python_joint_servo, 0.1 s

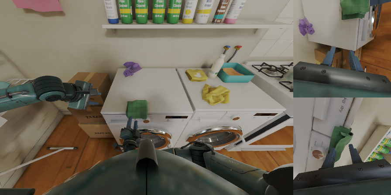R joints 32 0 -97 82 -52 -91 -25, 423 80 850, 100 -1 -8, 7 58 81, 39. L joints 83 75 -90 130 57 -59 -41, 458 252 1006, 59 -16 -79, -76 21 -61, 39. Torso joints 427. Base. Head 0 45. Camera 111 0 1357, 71 0 -71, 0 -100 0
right.servo_j([0.567, 0.005, -1.696, 1.438, -0.911, -1.593, -0.432])
right.gripper.move(0.039)
left.servo_j([1.453, 1.301, -1.563, 2.276, 0.999, -1.035, -0.711])
left.gripper.move(0.039)
torso.move(0.427)
base.move(0.000, 0.000, 0.000)
head.move(0.000, 0.784)

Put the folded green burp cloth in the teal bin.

right.servo_j([0.542, 0.018, -1.667, 1.447, -0.932, -1.566, -0.290])
right.gripper.move(0.042)
